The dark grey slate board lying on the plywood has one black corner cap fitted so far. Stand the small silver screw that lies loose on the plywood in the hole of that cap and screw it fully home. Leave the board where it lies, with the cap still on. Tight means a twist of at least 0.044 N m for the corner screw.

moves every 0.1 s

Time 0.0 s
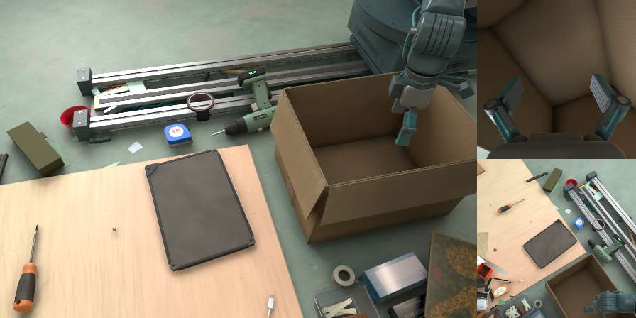C551 R595648392503600495480496402096e602585418

R500500500500500500460
R497494499499495502460
R491484498497487504460
R484472496495475508460
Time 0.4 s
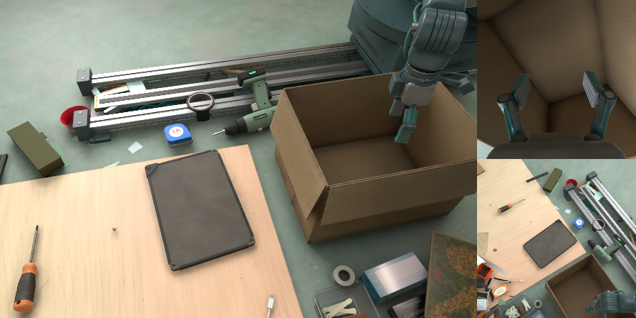C551 R594645392501600493489493401071e602583418

R476462495493466511460
R469457493492460514460
R461457491492458516472
R454462489492459517500
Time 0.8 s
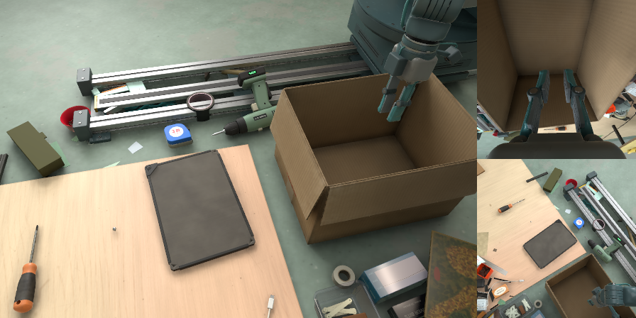C551 R583630389491598482537487408022e599572422

R447467487492461518500
R448473487493466518500
R454479489494472516500
R469487493496481511500
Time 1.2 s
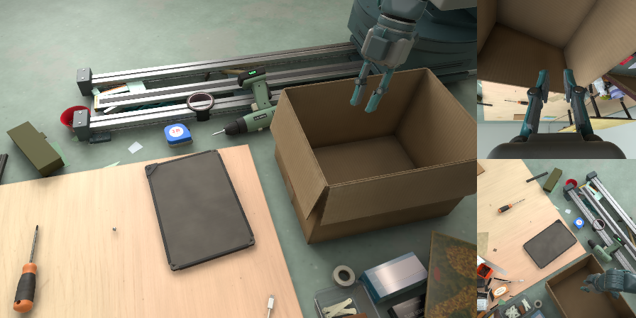C551 R565621385482593469572491431022e589566425

R483494496
hold
hold
hold
hold
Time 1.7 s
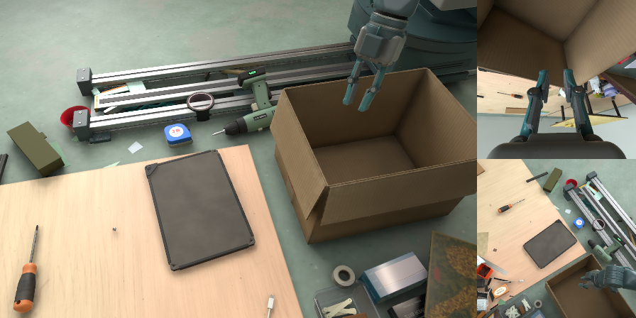C551 R563620385481592467575492435022e586566425

B503500500
B512500500
B525500500
B538500500
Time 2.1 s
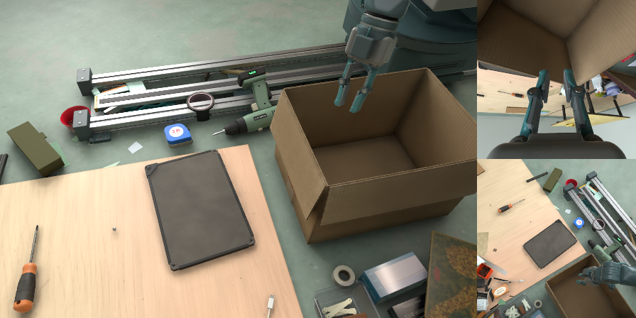C551 R557620383480592467575492435022e582566424

B549500500
B557500500
B563500500
B567500500
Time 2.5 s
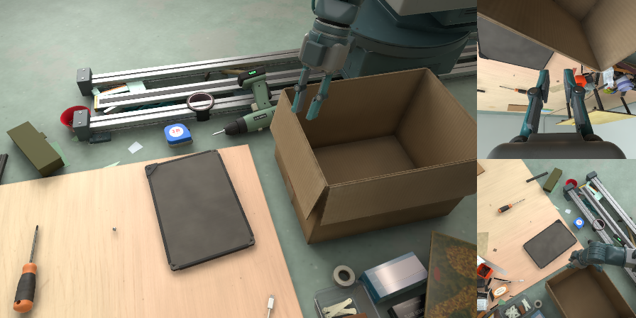C551 R533620378481592467575492435022e560566419

B568500500
B566500500
B562500500
B556500500
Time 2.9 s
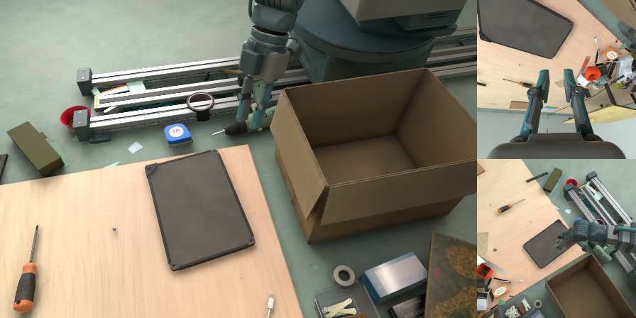C551 R507620372481592467575492435022e533566413

B548500500
B537500500
B525500500
B513500500
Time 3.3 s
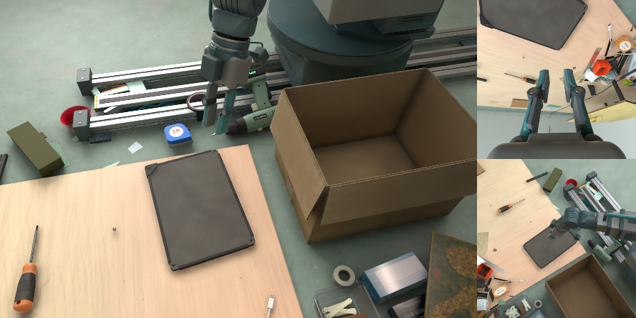C551 R493620369481592467575492435022e517566410

hold
hold
R493500499502492503500 B500500500
R485501498504484507500
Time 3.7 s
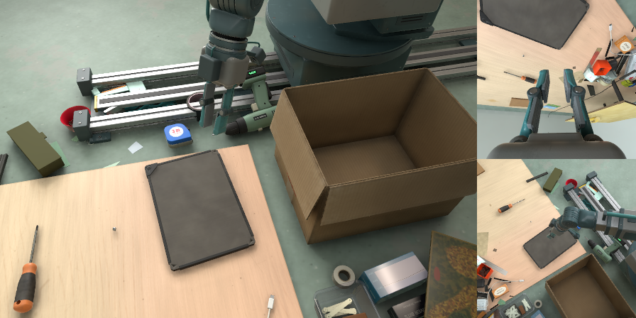C551 R492620369481592467578494438022e516566410

R474503496506473511500
R468506495508466514500
R464515494509461515500
R463524494510460516500
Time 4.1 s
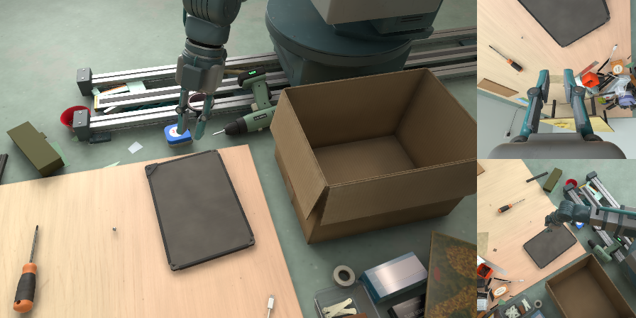C551 R480623367479592467596512474022e507568407

R463534495510460516500
R462539495511460517500
R462542495511460517500
R462542494511459517500
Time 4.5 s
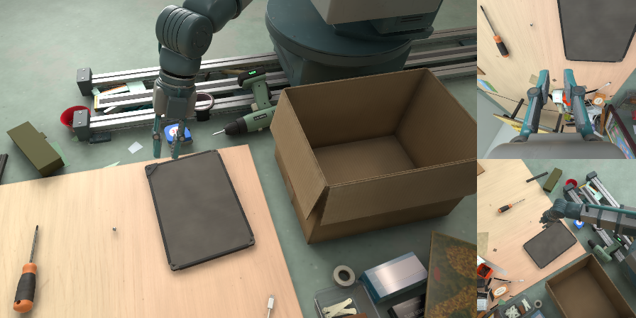C551 R467637365477592468592532524022e497578403

R463543495511459516500
R463543495512460516500
R463543495512460516500
R463542495512460516500
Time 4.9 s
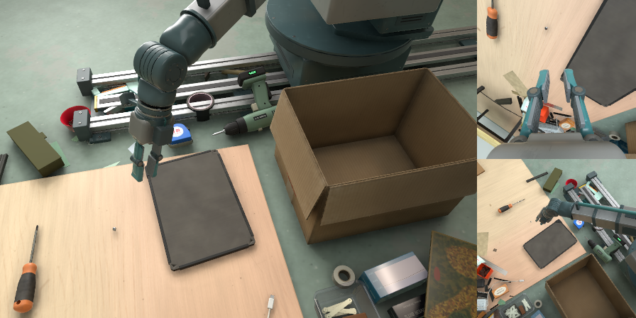C551 R454652363475592469562540568022e485592400

R463542495513460515500
R464541495513461515500
R468536495511466513500
R475529496509473511500
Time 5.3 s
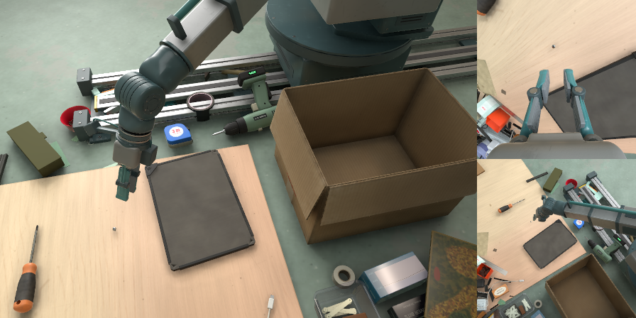C551 R442666361473592470519535592022e474604396

R485517498505483507500
hold
hold
hold
hold
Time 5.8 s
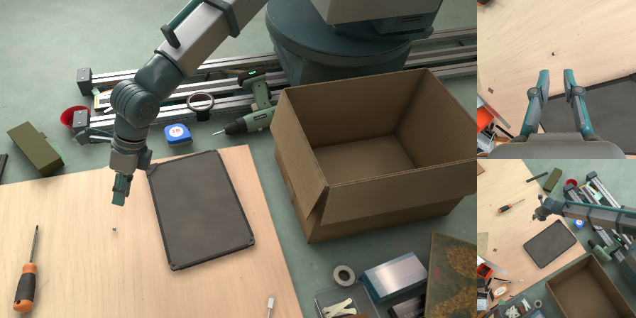C551 R439669361472591470507533594022e471608395

R497504497503500497500
R494509494507500493500
R489516489511501489500
R487519487514501487500
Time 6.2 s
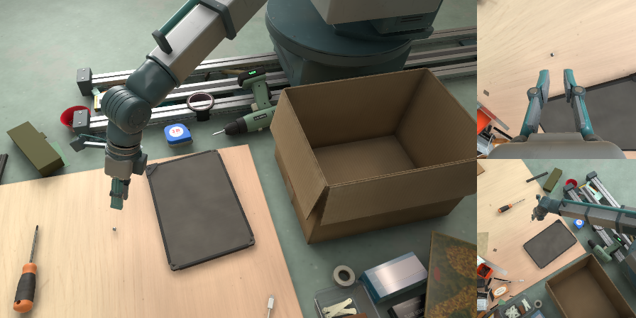C551 R438672359478595476509526596022e466609390

R485521486515501486500
R486521486516500485500
R487518488514500487500
R490514490511500489500
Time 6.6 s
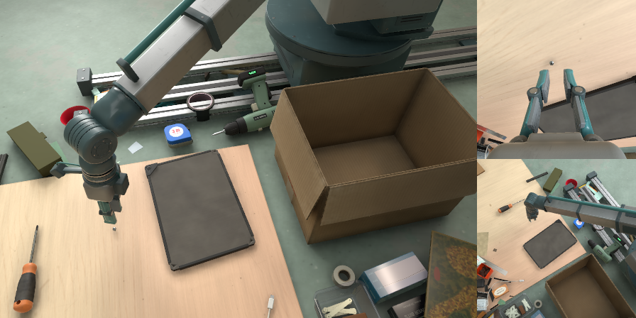C551 R433679355494600494513507599022e452614375

R494508494507500493500
hold
hold
hold
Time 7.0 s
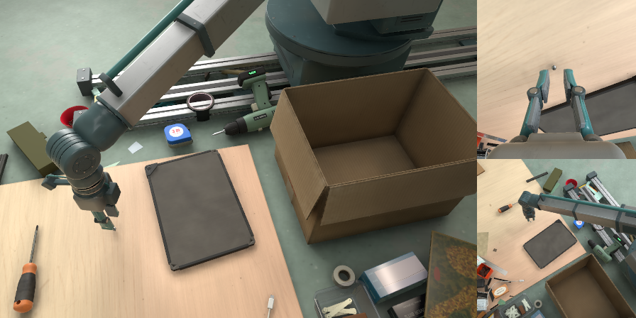C551 R431681353501600500513500599022e447616370

R500508498500500501495
R500516497
R501520496
R500517497500499500500
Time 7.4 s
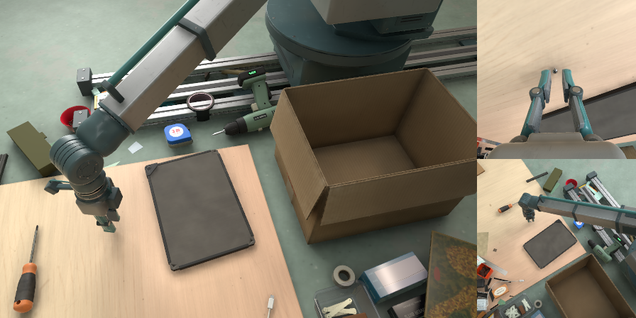C551 R431685352500600500513500599017e448620369

R500513498
R500511499
R500507500
hold
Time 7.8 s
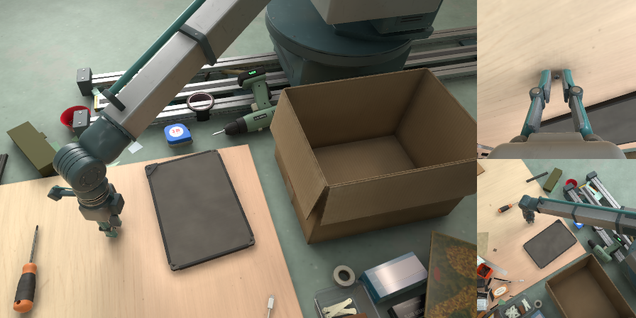C551 R431689352500600500512500599017e447623369

hold
R500500500
hold
R500500500500500500483
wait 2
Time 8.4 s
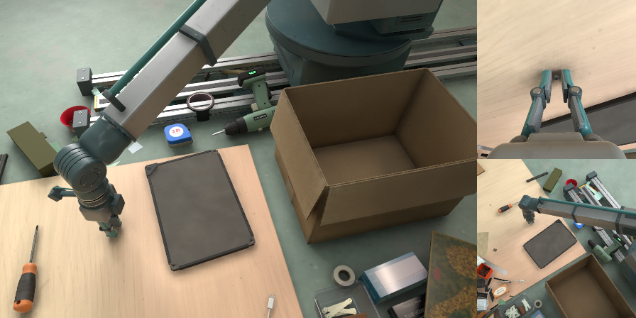C551 R431689352500600500512500599010e447624369

hold
hold
hold
R501498501
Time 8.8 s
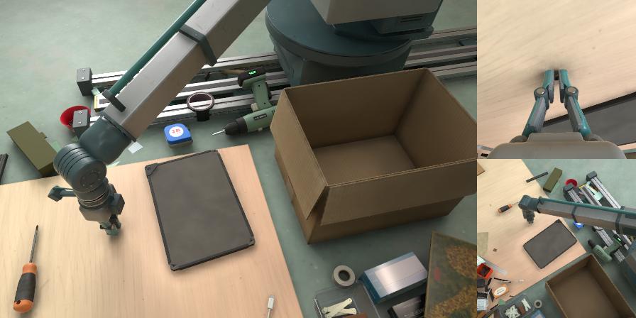C551 R431689352500600500512500599006e447624369

R503489508
R506480518500501500500
R511476535500502500500
R516480550500504500500
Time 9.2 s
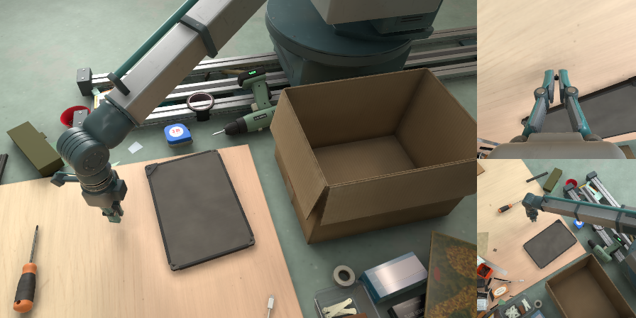C551 R434683359500600500513500599006e449619374

R519488560500505500500
R520495564500506500500
R521500565500506500500
R521501564500506500500
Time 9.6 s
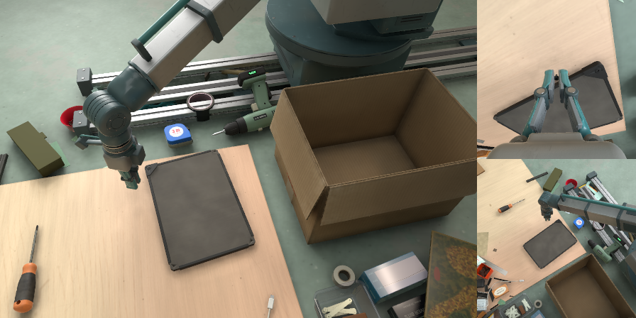C551 R441681382500600500520500598006e457615395

R518500556500505500500
R514500545500504500500
R509500527
R504500513
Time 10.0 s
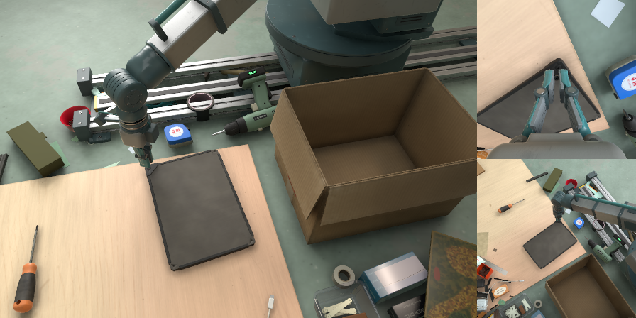C551 R446681396500600499525501597006e463614411

hold
hold
hold
R499506499
R499512499
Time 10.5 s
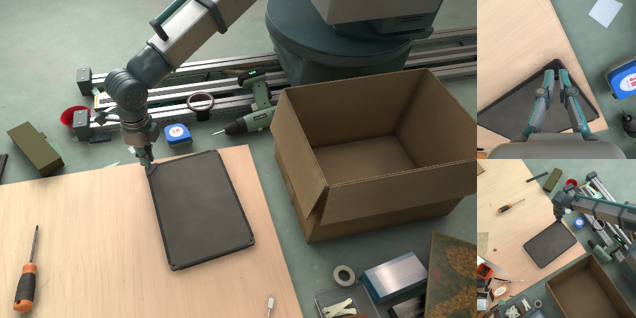C551 R445682396500600500525501597006e463615411

R499514499
R500512500
R500508500
R500506500
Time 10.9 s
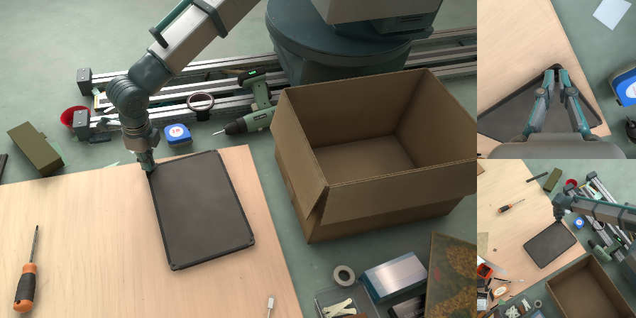C551 R445686396500600500525500597006e463619411

hold
hold
R500502500501523500500
R500502500501547499500
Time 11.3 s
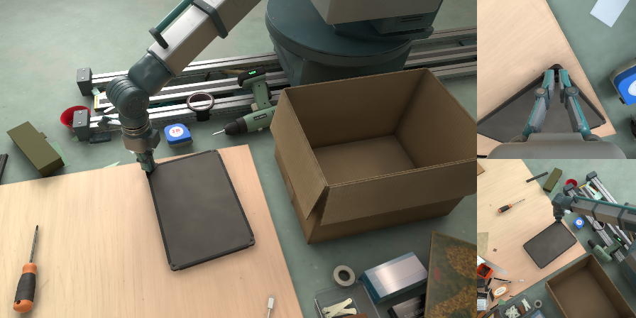C551 R445686396500600500537500593006e463619411

R500502500500565499500
R500502500500569500500
R500502500500570500500
R500502500500570500500
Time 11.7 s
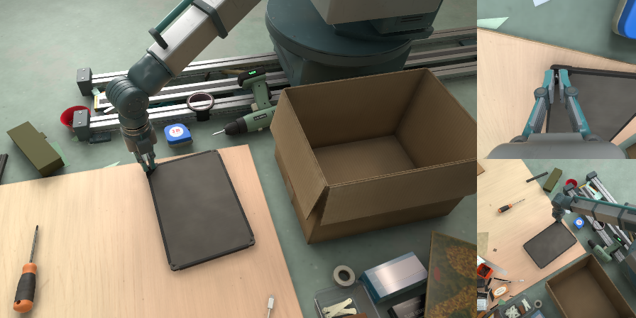C551 R445686396500600500593500537006e463619411

R500502500500570500500
R500502500500570500500
R500502500500570500500
R500502500500570500500
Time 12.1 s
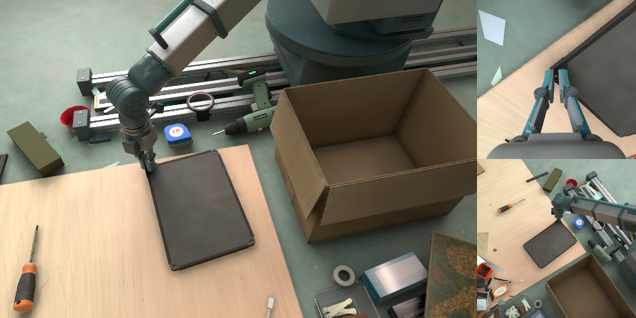C551 R445686396500600500590500456006e463619411

R500502500500570500500
R500502500500570500500
R500502500500570500500
R500502500500570500500
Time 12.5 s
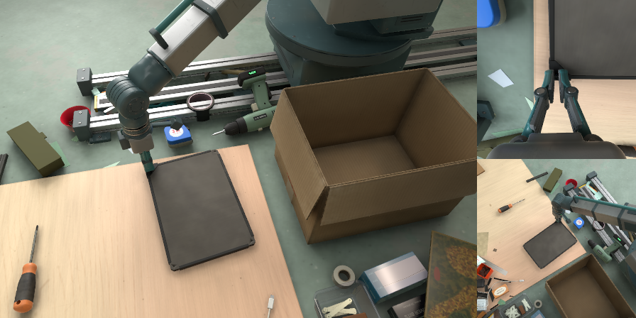C551 R445686396500600500528500404006e463619411

R500502500500570500500
R500502500500570500500
R500502500500570500500
R500502500500571500500
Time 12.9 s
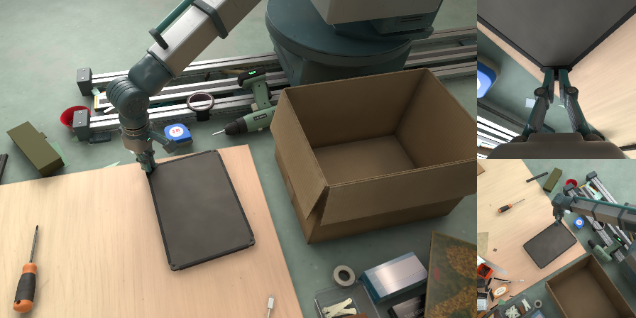C551 R445686396500600500448500415006e463619411

R500502500500571500500
R500502500500567500500
R500502500500547500500
R500502500500525500500
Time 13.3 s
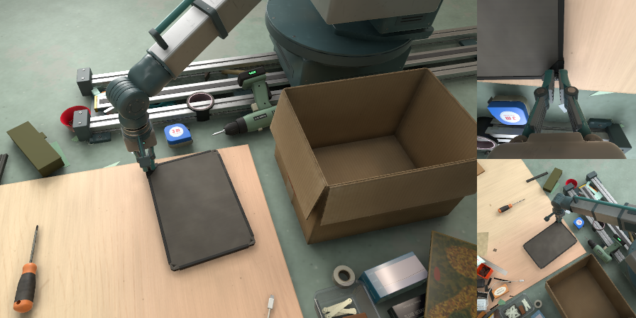C551 R445687396500600500405500468006e463619411

hold
hold
hold
R500502500500500500540
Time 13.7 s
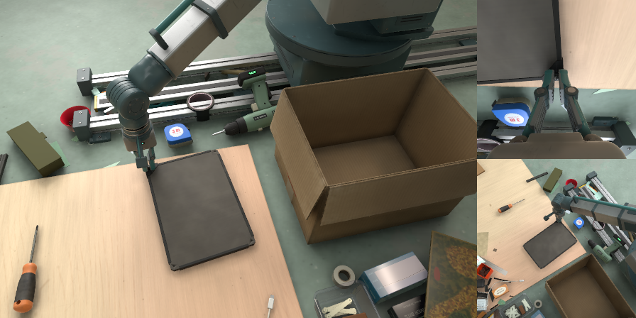C551 R445687396500600500404500471006e463619411

R500502500500500500540
R500502500500500499540
R500502500500500499540
R500500500500500500540
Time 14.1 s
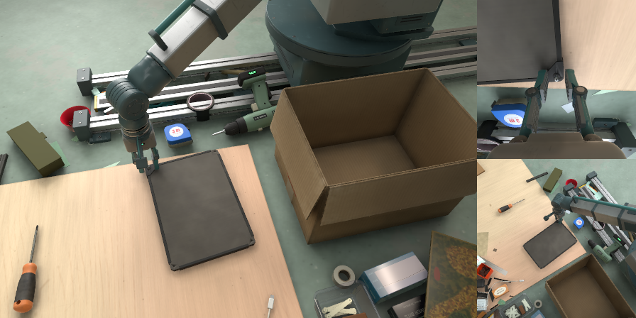C551 R445687396500600500404500471033e463620411

R500500500500500500529
hold
R500500500
R500498499
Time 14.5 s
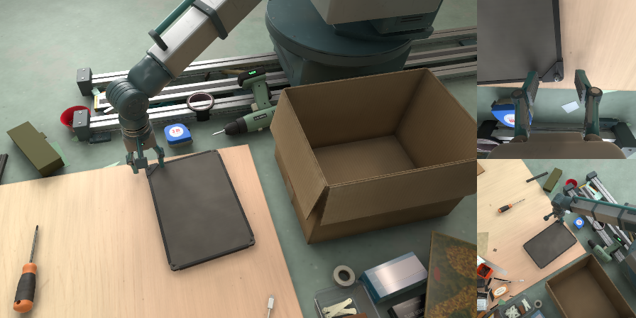C551 R445687396500600500404500471055e463620411

R498488496499501501500
R494477490498501502500
R484472476494501506500
R474475461491501509500
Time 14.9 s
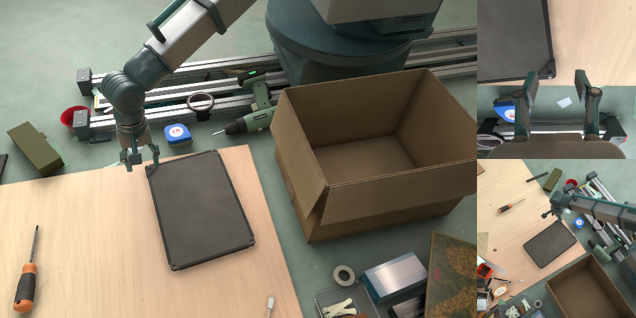C551 R442680391496600496404495472055e462614409

R467480449489501512500
R464483444488502512500
R464485443489502512500
R463486443489502511500
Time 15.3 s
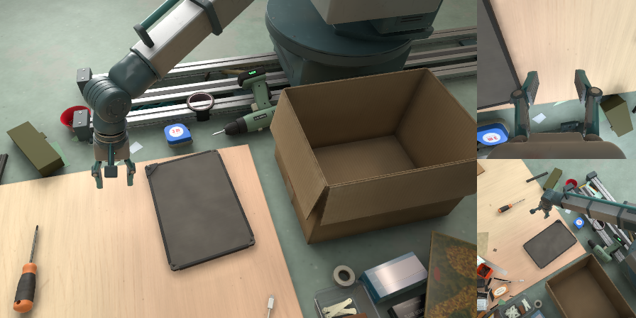C551 R430674372482597484405479476055e458610399

R464489444491502509500
R464491443492502507500
R464493443493502505500
R463494443494502504500
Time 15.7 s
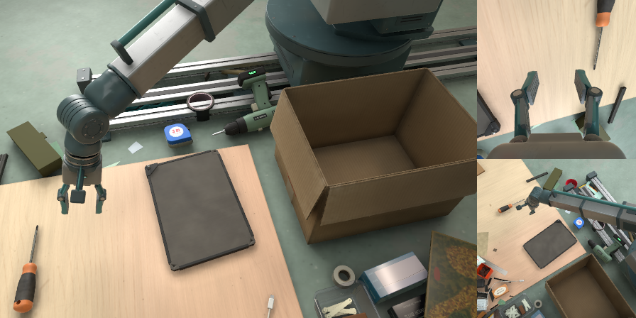C551 R417671352474593475407469481055e450610385

R464497444495502502500
R464499443497503500500
R464502443499503498500
R465504445500503497500
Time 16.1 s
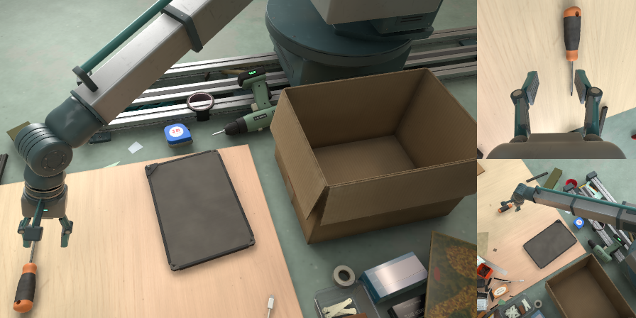C551 R405670332474593473406469485055e438611367

R470505452501502497500
R476504462
R485502477500501499500
R493500489500501499500
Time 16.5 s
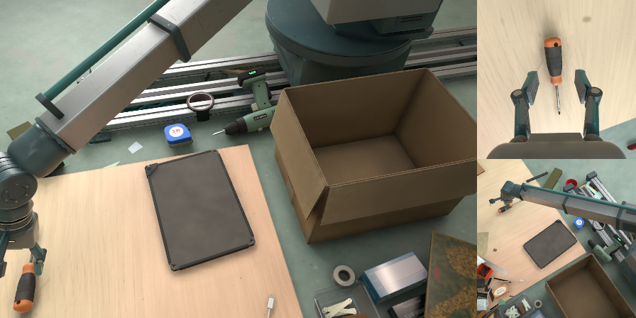C551 R397672320475594475405471486055e428612352

hold
hold
hold
R499505499502499498490
R497510498505499495500
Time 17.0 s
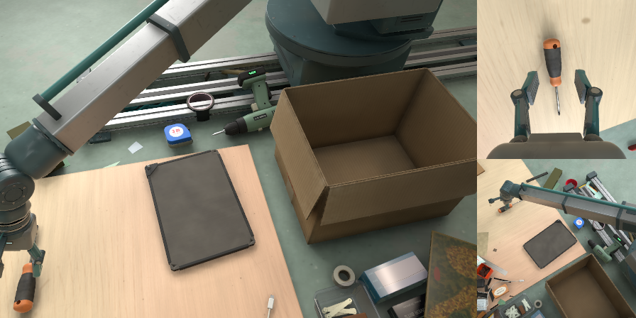C551 R397672320476594475405472486055e427612351

R495516496510499491500
R494520495512499489500
R493522494514499487500
R494524495514499487500
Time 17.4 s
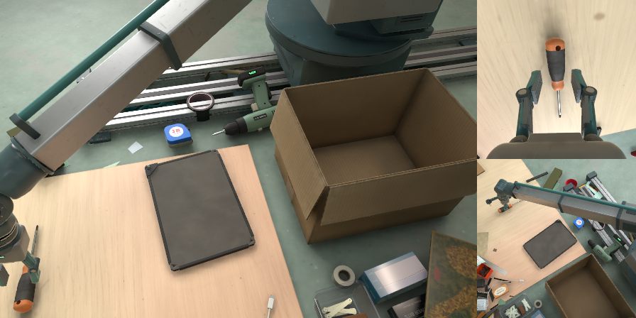C551 R395678318488598487403486482045e418616343

R494526495512499489500
R496528497509499492500
R498526498505499495500
R499521499
